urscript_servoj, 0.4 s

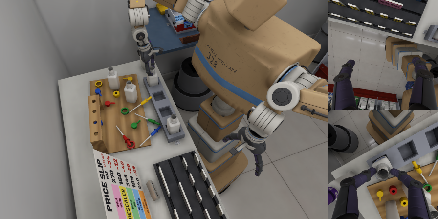R joints 122 65 -129 137 -70 13 114, 228 -334 983, -14 14 -98, 73 69 0, 31, tips 0 -24 146, 0 23 146. L joints 148 45 -121 132 -73 37 -98, 283 293 1136, 0 0 -100, 0 -100 0, 126, tips 0 75 146, 0 -74 147. Torso joints 564. Base. Camera 680 399 1876, -33 -46 -83, -81 59 0
servoj([2.1373, 1.1422, -2.2503, 2.3837, -1.2172, 0.2192, 1.9919]) # right
rq_move(193) # right
set_thumb([0.000, -0.024, 0.146]) # right
set_index([0.000, 0.023, 0.146]) # right
servoj([2.5808, 0.7799, -2.1113, 2.3084, -1.2745, 0.6386, -1.7073]) # left
rq_move(0) # left
set_thumb([0.000, 0.075, 0.146]) # left
set_index([0.000, -0.074, 0.147]) # left
set_torso([0.564])
set_base([0.000, 0.000, 0.0000])

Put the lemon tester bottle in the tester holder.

servoj([2.1634, 1.1493, -2.2393, 2.3864, -1.2380, 0.2487, 1.9922]) # right
rq_move(174) # right
set_thumb([0.000, -0.028, 0.146]) # right
set_index([0.000, 0.028, 0.146]) # right
